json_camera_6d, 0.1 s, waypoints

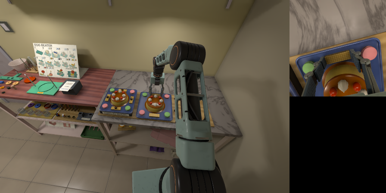R 90 -23 926, 0 69 72, 99 8 -8, 71. Base. Camera 695, 0 -69 -72
{"arm": {"position": [0.090, -0.023, 0.926], "rotation": [0.115, -0.716, 0.688, 0.993, 0.080, -0.082], "gripper": 0.071}, "base": [0.000, 0.000, 0.000]}

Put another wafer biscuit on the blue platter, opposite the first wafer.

{"arm": {"position": [0.090, -0.022, 0.926], "rotation": [0.124, -0.717, 0.686, 0.992, 0.087, -0.088], "gripper": 0.080}, "base": [0.000, 0.000, 0.001]}
